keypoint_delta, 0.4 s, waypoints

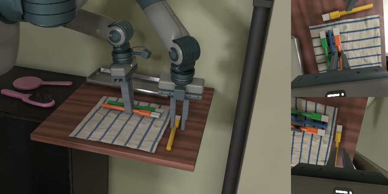R 133 604 1053, 3 99 15, 98 0 -20, 22. L -23 609 1157, 15 99 -5, -27 0 -96, 13. Base. Camera 641, 2 44 90, 100 -5 0

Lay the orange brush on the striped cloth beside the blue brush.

R490521504501499501501499500 L500515500501500505499500496 B500500500
